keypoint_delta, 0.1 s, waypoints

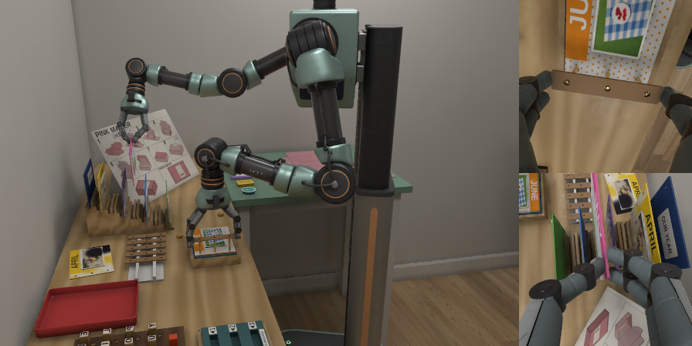R -405 399 1480, -1 81 -58, -99 -9 -12, 0, tips 0 -7 145, 12 7 146, -12 7 146. L -124 587 1163, -1 100 2, 95 1 31, 109, tips 0 64 145, 12 -59 147, -12 -67 147. Base. Camera 668, 0 33 94, 100 1 0

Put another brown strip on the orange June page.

R500500500505500501496499500t500514493i500489495m500488495 L500503500487500496514500505t500494501i500509501m500500500 B500499500
